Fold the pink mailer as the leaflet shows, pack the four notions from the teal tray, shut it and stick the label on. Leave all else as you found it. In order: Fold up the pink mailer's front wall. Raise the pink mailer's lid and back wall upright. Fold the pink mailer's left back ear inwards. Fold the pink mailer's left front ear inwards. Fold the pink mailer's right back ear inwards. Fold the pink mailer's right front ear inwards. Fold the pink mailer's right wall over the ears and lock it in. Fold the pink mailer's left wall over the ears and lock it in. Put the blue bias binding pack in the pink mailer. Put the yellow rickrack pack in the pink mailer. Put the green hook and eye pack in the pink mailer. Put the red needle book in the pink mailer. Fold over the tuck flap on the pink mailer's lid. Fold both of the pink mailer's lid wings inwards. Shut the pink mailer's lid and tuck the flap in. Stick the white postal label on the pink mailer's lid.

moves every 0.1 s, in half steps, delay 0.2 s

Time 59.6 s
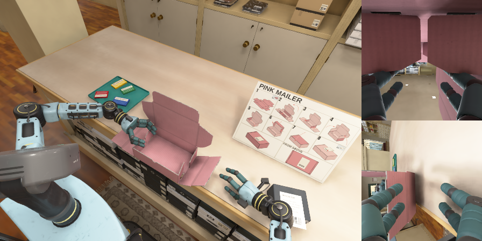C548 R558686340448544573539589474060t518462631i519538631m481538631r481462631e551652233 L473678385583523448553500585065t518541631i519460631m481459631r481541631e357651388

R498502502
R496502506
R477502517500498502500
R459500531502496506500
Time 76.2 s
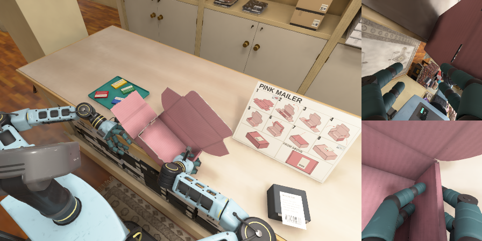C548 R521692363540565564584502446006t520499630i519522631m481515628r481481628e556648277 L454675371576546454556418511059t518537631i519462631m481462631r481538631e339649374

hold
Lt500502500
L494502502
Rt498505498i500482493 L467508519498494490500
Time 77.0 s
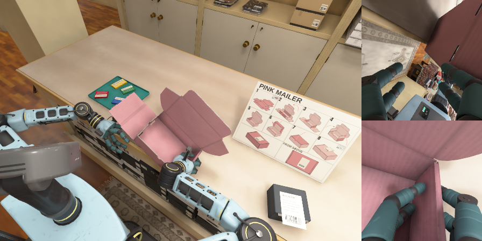C548 R520691363540565564584502446005t520499630i519521631m481515628r481482628e556648278 L445676376582539458548414515061t518539631i519462631m481462631r481538631e333645365

Ri501482493r500504499 L418546563516508497500t500499500
Ri501481492r500503499 L436540560526508501500
L458526557530504501500
Ri501483493 L480516563534498499500
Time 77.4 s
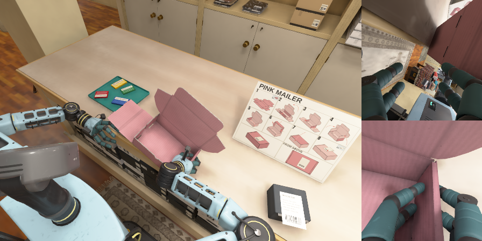C548 R520691363541565564584501446005t520498630i519520630m481515628r481484628e555648278 L430683388584536460543410508060t519538631i519462631m481462631r481538631e330643360

Rm500498499r501502499 L495508572534496497500
L511506586534494495500
L523504597534492495500
Ri501483493m500500501r501503499 L538504607534492495500
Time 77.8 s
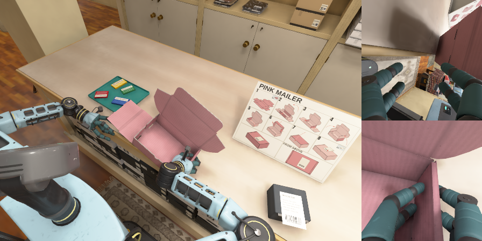C548 R520691363541565564584500446005t520498631i519519630m481514627r481484628e555648278 L428685401585542469541409490060t519538631i519462631m481462631r481538631e331645363

L546502608532492495500
L537502575522494497500
Ri501483493m500499499r501503499 L521500537
R504508496498502500500 L508500508
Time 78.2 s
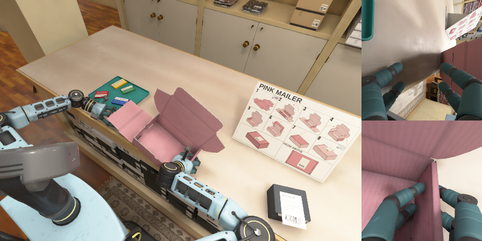C548 R520691363541565564584500446005t520498630i519519630m481514628r481484628e555648278 L435685419588544480539411475060t519538631i519462631m481462631r481538631e338649372

L502500500502498500500
hold
hold
hold
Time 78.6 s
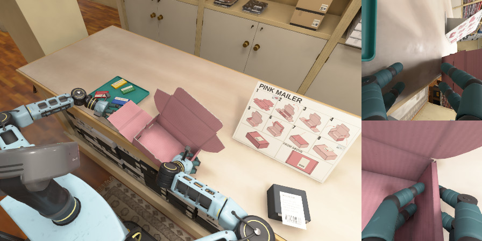C548 R520691363541565564584500446005t520498631i519519630m481513627r481484628e555648279 L435685421588544482539412474060t519538631i519462631m481462631r481538631e338649373

Ri501483493m500501501r501503499 L500500496
hold
hold
hold
L468494493496494494500
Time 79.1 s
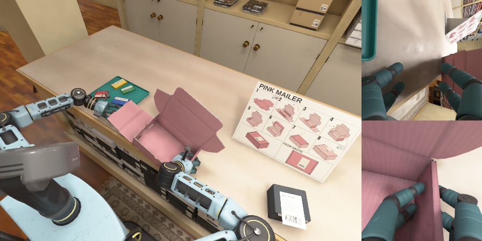C548 R520691363541565564584500446005t520498631i519519630m481514628r481484628e555647279 L435685420588544482539412474060t519538631i519462631m481462631r481538631e338649373

L436490486494490488500
L421492467491484484500
L428502447489482480500e453474418
R502506496492500492500 L437522422485478475500
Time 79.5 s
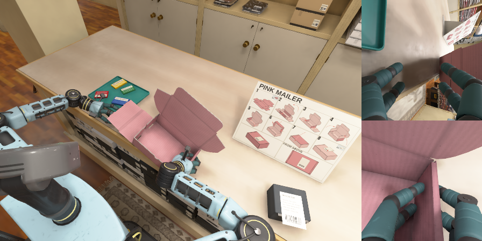C548 R520691363541565564584500446005t520498631i519519630m481514628r481484628e555647279 L426684418591539486535409479060t519538631i519462631m481462631r481538631e333646365

R502506494487500484500 L443540408483476471500
R500504494481500477500 L459552420483476473500
R500504494479502475500t498506498i501483493r501502500 L480556443485478475500
R500506496479502475500i501482493r501501500 L507562460487484480500
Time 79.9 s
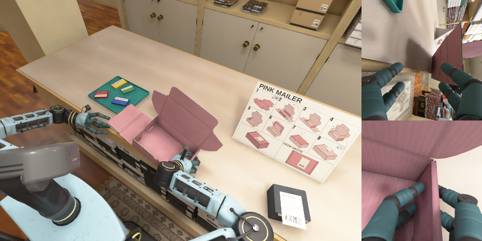C548 R520691363546565560584490446005t520498631i519519630m481514628r481485627e554646283 L416689405597523497523403492060t519538631i519462631m481462631r481538631e326642349

R500506496481500475500 L525562469489488486500
R500506496481500475500 L527544479494494492500
R500506494481500475500t499505497i501488495r500499500e476476543 L514522489
R498504496t500502499i500495498 L504508494
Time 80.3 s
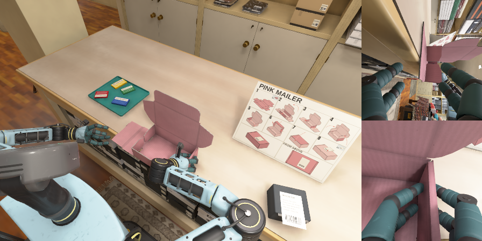C548 R520691362556563553581472448005t519497631i519519630m481514628r481486627e551644290 L419699399599512505512401500060t519538631i519462631m481462631r481538631e326646350

R500502496494502494500t500499500i500501500m500501500
R500502496498502502500t500496500i500502499m500504500r500497500
R500500498500502506500t499494500i500503499m500506500r500495500
R500496498500502508500t499476499i500516500m500521502r500481502
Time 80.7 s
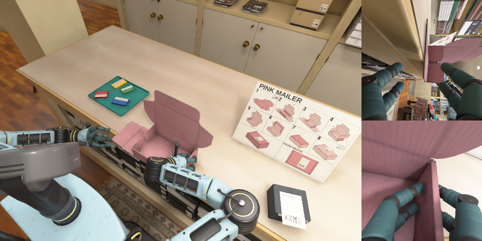C548 R520691362561562549578464449009t519496631i519521630m481515628r481484628e549642294 L419699399599512505512401500060t519538631i519462631m481462631r481538631e326646350

R500490500502502512500t499474500i500516501m500520503r500482503
R500486498503502514500t500482500i500510501m500513502r500488503
R500480498503502516500t500494500i500501501m500502501r500498502
R498456494503504520500i500494501m500495501r500504501
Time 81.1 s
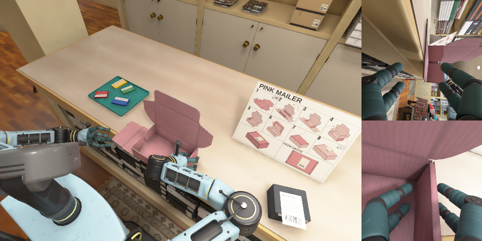C548 R519689362557566549580470448047t518472631i519535631m481534630r481468630e550642292 L419699399599512505512401500060t519538631i519462631m481462631r481538631e326646350

R496430492505506524500t500501500i500493500m500494500
R496424490505508528500i500495500m500496500
R496436492505514530500m500498500
R494456496503532532500
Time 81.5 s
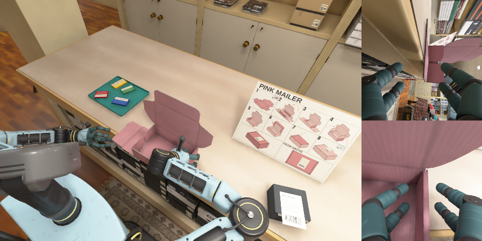C548 R519679361549572549582482445041t519472631i519529631m481529631r481471631e552639287 L419699399599512505512401500060t519538631i519462631m481462631r481538631e326646350

R490474498503550536500
R482486501501562538500e479474539
R478490505501568540500e475464539
R476492507501570540500e471456537
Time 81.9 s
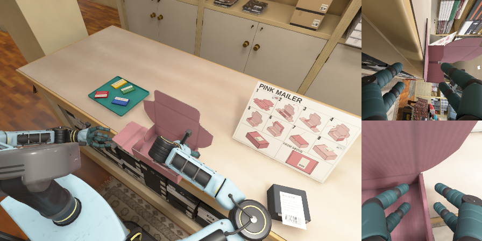C548 R517673361543582539567500426040t519472631i519528631m481528631r481472631e550636290 L419699399599512505512401500060t519538631i519462631m481462631r481538631e326646350

R474492509501568540500e473466533
R472494509501568540500e475478531
R472498511499568540500e477478527
R472504513499570538500e477484527
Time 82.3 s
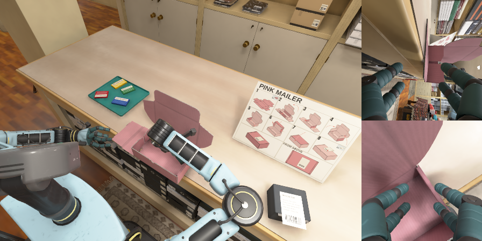C548 R512672363534591521528512405040t519472631i519528631m481528631r481472631e546630296 L419699399599512505512401500060t519538631i519462631m481462631r481538631e326646350

R473508517497570536500
R471518519495570534500
R469526521495570534500
R467532521495570534500
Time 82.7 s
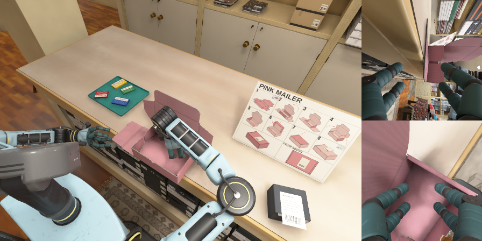C548 R506673366519598507483511402040t519472631i519528631m481528631r481472631e542630301 L419699399599512505512401500060t519538631i519462631m481462631r481538631e326646350

R469534521495568532500
R480524513497548522500
R490514506
hold
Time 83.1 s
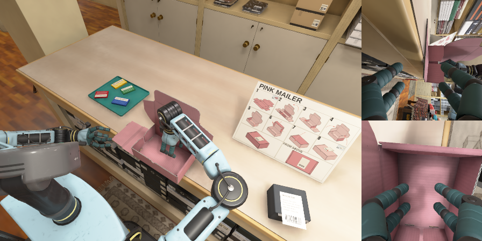C548 R501678369502600500444501417040t519472631i519528631m481528631r481472631e540634305 L419699399599512505512401500060t519538631i519462631m481462631r481538631e326646350

hold
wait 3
R502500496
R502500494
hold
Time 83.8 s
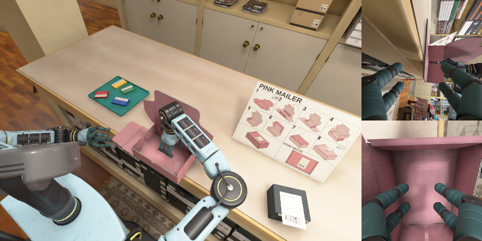C548 R500679370500600500442500418040t519472631i519528631m481528631r481472631e540634305 L419699399599512505512401500060t519538631i519462631m481462631r481538631e326646350

hold
R500502496
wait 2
R502536496
R504570496500498500500 L500506498500498500500
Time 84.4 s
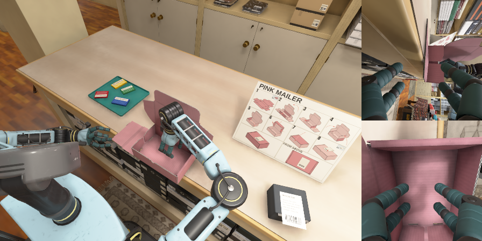C548 R500679369501600500442500418040t519472631i519528631m481528631r481472631e541634305 L419699399599512505512401500060t519538631i519462631m481462631r481538631e326646350

R504586496 L502536496500496500500
R504578496 L506566492500494500500
R502558496 L510574488500492500500
R500542496 L515562483500492500500
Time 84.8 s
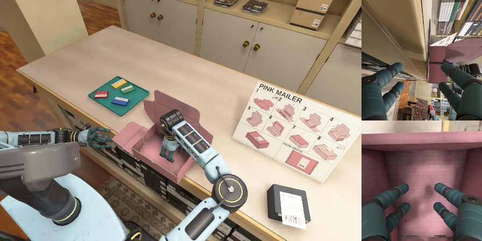C548 R501691369501600500443500418040t519472631i519528631m481528631r481472631e542640305 L419705399599512507512401500060t519538631i519462631m481462631r481538631e327648352

R500528496 L529542473
R500520496 L541524467
R500516496500498500500 L545510468
L541494471
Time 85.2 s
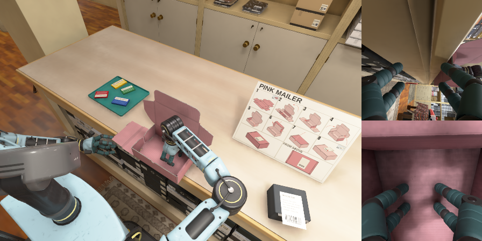C548 R501696369500600500443501418039t519472631i519528631m481528631r481471631e542642304 L424713395599512510512401501060t519538631i519462631m481462631r481538631e329651358

L533466477498502502500
Rm500501501 L523438483496504504500
L514420487490512506500
Rr500501500 L510418486484522509500
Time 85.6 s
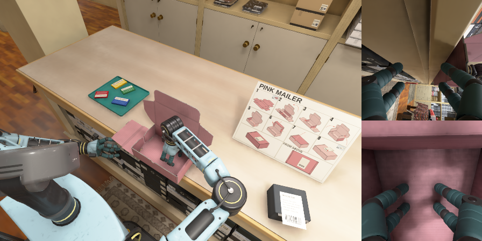C548 R501696369500600500443501418039t519472631i519528631m481528631r481471631e542642304 L430708391599513509513401502060t519538631i519462631m481462631r481538631e328650356

Ri500501501 L513422484480528513500
L515426483477532515500t499501500
L523428477477532515500
Rr500502500 L529430475477534515500
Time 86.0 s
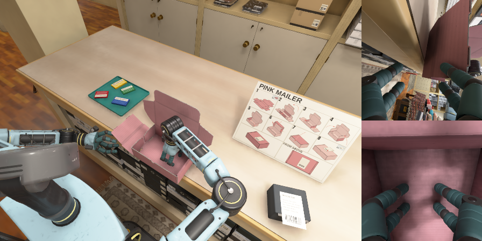C548 R501696369500600500443500418039t519472631i519528631m481528631r481471631e542642305 L432694388598520493521403510058t519537631i519462631m481462631r481538631e327643353

Rt500500501r500502501 L537436469479530515500t500502500
L543442468482528513500
Rm500501502 L551448462486522513500t500503500
Ri500501501 L555456460487520516500
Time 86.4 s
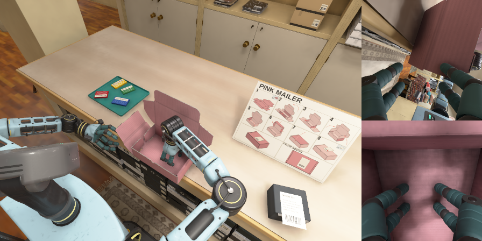C548 R501696369500600500443500418039t519472631i519528631m481528631r481472631e542642305 L437682383592527471533407518059t518537631i519462631m481462631r481538631e329640357

L560466458491518520500
Ri500501501m500502501r500502500 L560476458495520522500
L557484462505522526500
L553492468511522526500
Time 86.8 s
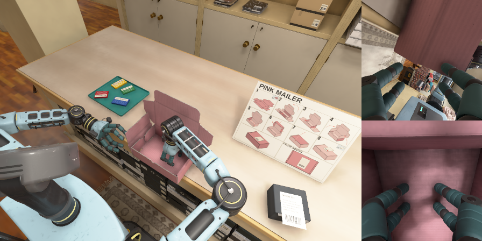C548 R501696369500600500443500418039t519472632i519528631m481528631r481472632e542642304 L447675375584535458546413518061t518539631i519462631m481462631r481538631e333643366

Rt500499500 L537496481511514518500
R500518496500500500500 L518500491
Lt501500500
Rr500502499
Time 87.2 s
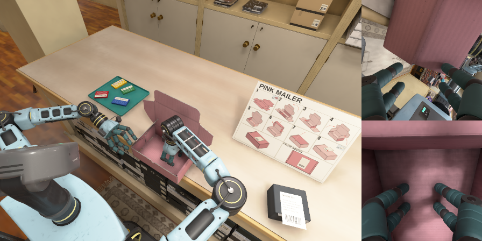C548 R501696369500600500443500418039t519472631i519528631m481528631r481472631e542642304 L454674371574547453557418508061t518539631i519462631m481462631r481538631e340650375

hold
L498504502
Rt500499500r500499500 L469510519496494492500t500499500
Rm500503500 L437516540493486482500
